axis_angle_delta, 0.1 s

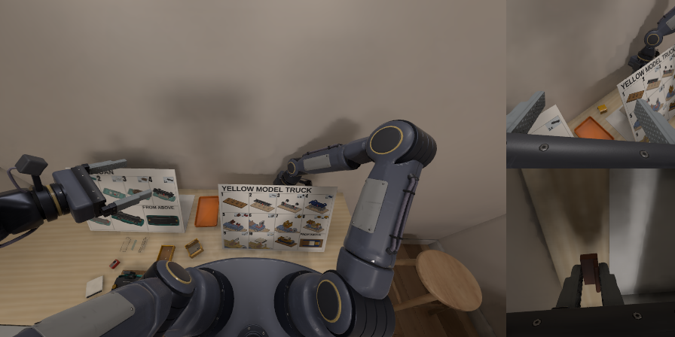R 461 -92 871, 0 29 -96, -100 0 0, 19. L 291 305 1231, 71 -55 -44, -66 -74 -13, 110. Base. Camera 48 2 1583, 63 2 -78, 3 -100 0

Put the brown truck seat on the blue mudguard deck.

right position: 0.0 0.0 3.9; rotation: 0.15 0.98 0.10 0.1; gripper: 0.1
left position: 0.0 0.0 0.0; rotation: 0.33 0.92 0.19 0.1
base: 0.0 0.0 0.0
